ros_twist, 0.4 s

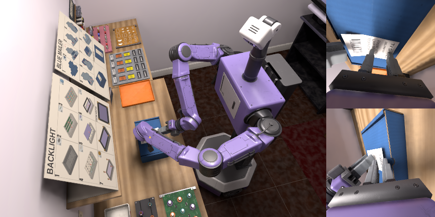R 492 9 101, 74 -26 -62, -64 1 -77, 14. L 582 -3 90, 0 -42 -91, 100 -1 0, 35. Base. Camera 557 615 1184, -8 -57 -82, -97 23 -6

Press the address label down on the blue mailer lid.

right_twist: {linear: {x: -0.072, y: -0.082, z: 0.058}, angular: {x: 0.08, y: 0.07, z: 0.03}}
right_gripper: {position: 0.022}
left_twist: {linear: {x: -0.039, y: -0.001, z: 0.025}, angular: {x: 0.00, y: 0.00, z: 0.00}}
left_gripper: {position: 0.035}
cmd_vel: {linear: {x: 0.000, y: 0.000}, angular: {z: 0.000}}
